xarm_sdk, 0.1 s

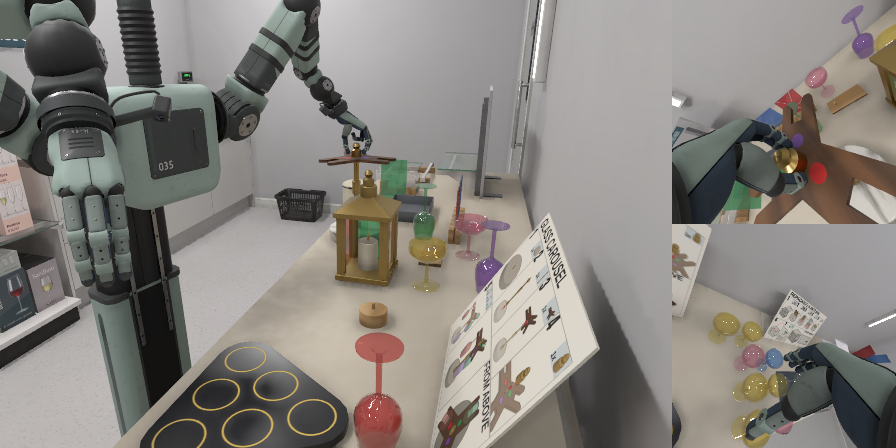R 487 -363 349, 0 0 -100, 87 -50 0, 81, tips 13 -10 103, 18 89 104, 3 90 105, -11 90 102. L 210 563 277, 0 0 -100, -80 -60 0, 34, tips 12 -16 105, 20 -62 105, 6 -63 105, -8 -34 55. Base. Camera 881 -579 513, -52 79 -33, 84 54 -1
right.set_servo_cartesian([486.9, -363.1, 349.0, -179.9, 0.4, 60.0])
right.set_gripper_position(850)
right.move_thumb(12.5, -10.3, 103.3)
right.move_index(17.7, 89.0, 104.3)
right.move_middle(3.3, 89.6, 105.3)
right.move_ring(-10.5, 89.9, 102.2)
left.set_servo_cartesian([210.2, 562.7, 277.0, 179.9, 0.1, -53.3])
left.set_gripper_position(362)
left.move_thumb(12.2, -15.7, 104.6)
left.move_index(19.8, -62.4, 105.2)
left.move_middle(5.8, -62.8, 105.3)
left.move_ring(-8.2, -33.6, 55.1)
base.move(0.0, 0.0, 0.0)

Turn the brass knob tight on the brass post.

right.set_servo_cartesian([486.6, -363.7, 348.9, -179.9, 0.3, 60.0])
left.set_servo_cartesian([211.2, 563.0, 277.9, 180.4, 0.1, -27.9])
left.set_gripper_position(363)
left.move_thumb(12.3, -15.3, 104.7)
left.move_index(19.8, -61.8, 105.1)
left.move_middle(5.8, -62.9, 105.3)
left.move_ring(-8.2, -33.6, 55.2)
base.move(-0.1, 0.0, 0.0)
